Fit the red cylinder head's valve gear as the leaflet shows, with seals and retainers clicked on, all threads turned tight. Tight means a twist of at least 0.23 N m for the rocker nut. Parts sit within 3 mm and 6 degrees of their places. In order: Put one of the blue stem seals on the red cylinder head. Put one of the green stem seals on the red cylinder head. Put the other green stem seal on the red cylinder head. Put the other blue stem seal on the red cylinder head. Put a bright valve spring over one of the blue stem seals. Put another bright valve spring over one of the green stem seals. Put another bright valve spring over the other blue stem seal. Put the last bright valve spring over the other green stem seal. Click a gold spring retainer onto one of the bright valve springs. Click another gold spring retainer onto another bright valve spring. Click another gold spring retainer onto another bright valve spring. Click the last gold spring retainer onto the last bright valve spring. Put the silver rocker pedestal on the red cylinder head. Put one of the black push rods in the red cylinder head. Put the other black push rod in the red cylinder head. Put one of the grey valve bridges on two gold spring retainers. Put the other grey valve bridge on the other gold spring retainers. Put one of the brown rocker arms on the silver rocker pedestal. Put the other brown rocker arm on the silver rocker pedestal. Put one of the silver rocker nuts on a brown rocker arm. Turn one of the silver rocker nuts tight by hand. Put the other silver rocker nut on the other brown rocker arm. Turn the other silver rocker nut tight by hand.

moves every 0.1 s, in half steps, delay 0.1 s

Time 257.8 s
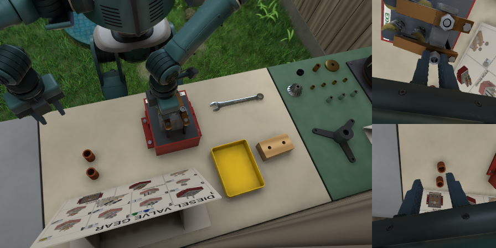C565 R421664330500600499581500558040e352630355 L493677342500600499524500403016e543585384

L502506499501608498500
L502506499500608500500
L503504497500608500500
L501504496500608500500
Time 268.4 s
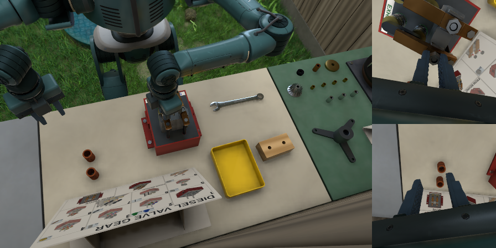C565 R421664330500600499581500558040e352630355 L492678342500600500549500413016e561627375

L502502499500498500511
hold
hold
hold
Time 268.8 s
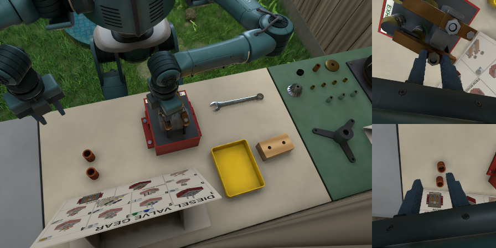C565 R421664330500600499581500558040e352630355 L493678342500600500549500413027e561628375

L500498500500498500500
L500498500500464500500
L500500500500418500500
L499500502500392500500
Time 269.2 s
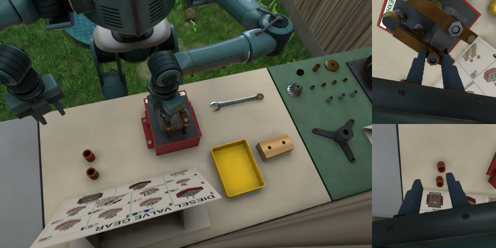C565 R421664330500600499581500558040e352630355 L493678342500600500564500423027e561627375

L500500500500388500500
L500500500500386500500
L500500500500386500500
L498500499500386500500
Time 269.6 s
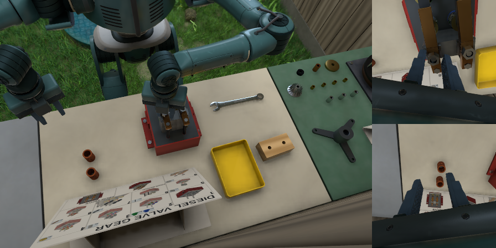C565 R421664330500600499581500558040e352630355 L493678342500600500600500506027e561626375

L498500499500386500500
L500500500500388500500
L500500500500388500500
L500500500499386502500
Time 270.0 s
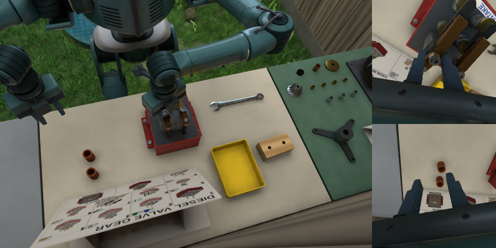C565 R421664330500600499581500558040e352630355 L493678342501600500563500578027e561625375

L500500500499386502500
L502500501500386500500e501486502
L500500500500386500500
L500500500500386500500
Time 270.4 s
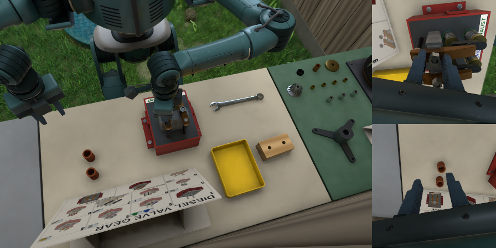C565 R421664330500600499581500558040e352630355 L493678342500600500495500600027e561624375

L500500500500386500500
L500498500500386500500
L500500500500388500500
L500500500500388500500e496484501
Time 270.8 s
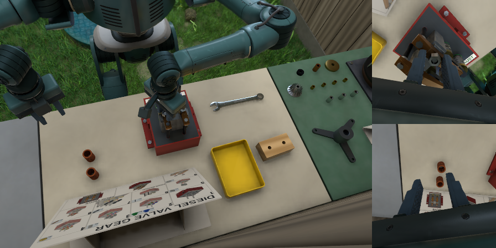C565 R421664330500600499581500558040e352630355 L493678342500600500422500563027e561622375

L500500500500386500500
L500500500500386500500
L500500500500386500500
L500500500500386500500
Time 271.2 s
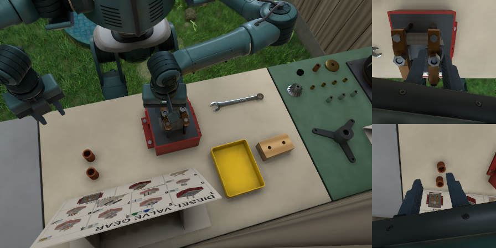C565 R421664330500600499581500558040e352630355 L493678342500600500403500475027e560618376

L498500499500386500500
L498500501500386500500
L500500500500386500500
L500500500500388500500e495480503
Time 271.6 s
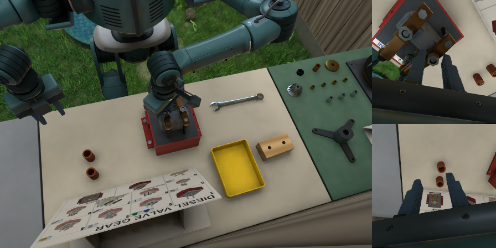C565 R421664330500600499581500558040e352630355 L493678342500600500445500417027e560617376

L500500500500388500500
L500498500500414500500
L502500501500448500500
L500500500500466500500
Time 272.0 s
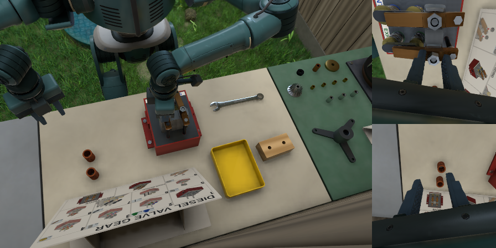C565 R421664330500600499581500558040e352630355 L493678342500600500511500401027e559613377

L498500501500472500500e495484503
L495500503502474501500e471424514
L498500501502472501500e446376528
L501498498500470500500e432376534
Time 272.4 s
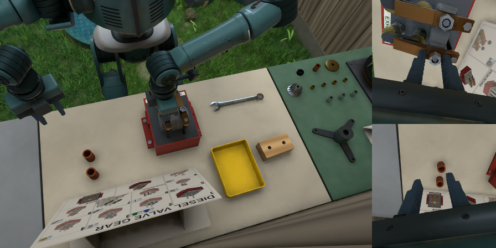C565 R421664330500600499581500558040e352630355 L492678342500600501531501405027e557606378

L501498498498472501500e435408531
L501498498498482501500
L501498498500494500500e486484506
hold
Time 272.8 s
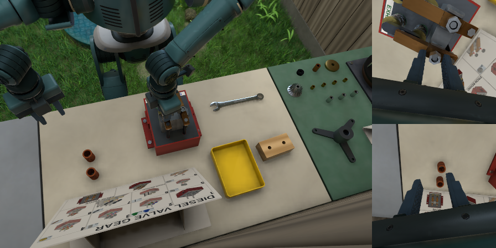C565 R421664330500600499581500558040e352630355 L493678342500600500547500412027e544586384

L500500500500502500481
hold
L500500500500500500500
L500500500
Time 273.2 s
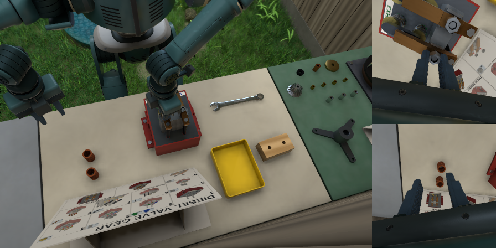C565 R421664330500600499581500558040e352630355 L493678342500600500546500411017e544586384

hold
hold
L500500500500544500500
L500500500500588500500
L502500501500606500500
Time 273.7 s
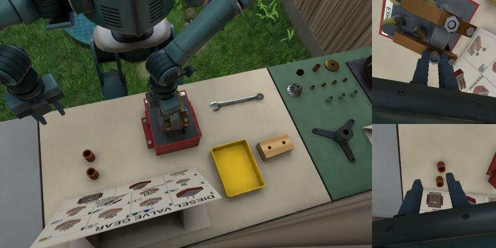C565 R421664330500600499581500558040e352630355 L493678342500600500536500407016e545587383

L502500499500606500500
L502502499500606500500
L503502497498606499500
L501502496498606499500
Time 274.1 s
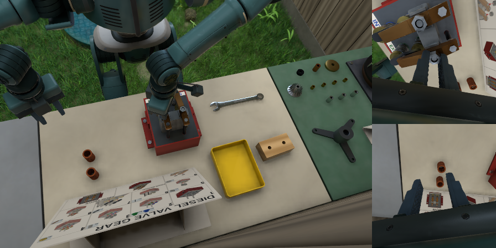C565 R421664330500600499581500558040e352630355 L493678342500600500451500413016e552595381

L501502496498608499500
L502502494498608499500e512522493
L502502494498606499500
L500502494498606499500
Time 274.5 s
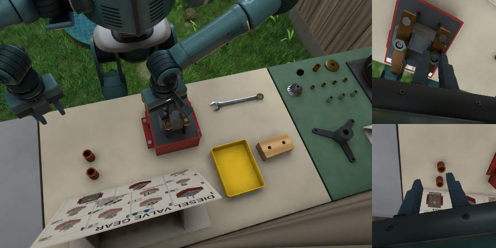C565 R421664330500600499581500558040e352630355 L493678343500600501407500464016e554599379

L500502494498606499500
L500502494498608499500
L498502493500608500500
L498502493499608502500e506518495
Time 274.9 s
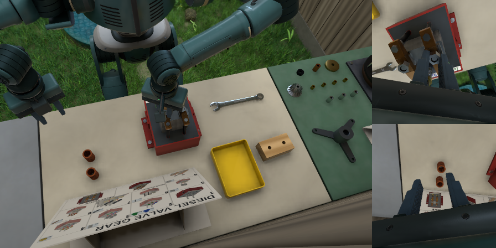C565 R421664330500600499581500558040e352630355 L493678343500600501409500540016e557605378

L497502495499606502500
L497502495498606501500
L495502494499606502500
L495502496499608502500
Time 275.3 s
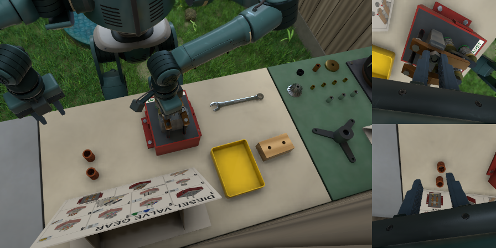C565 R421664330500600499581500558040e352630355 L493678342501600501464500593016e558609377

L495502496499608502500e503516497
L496502499499608502500
L496502499499608502500
L496502499499608502500
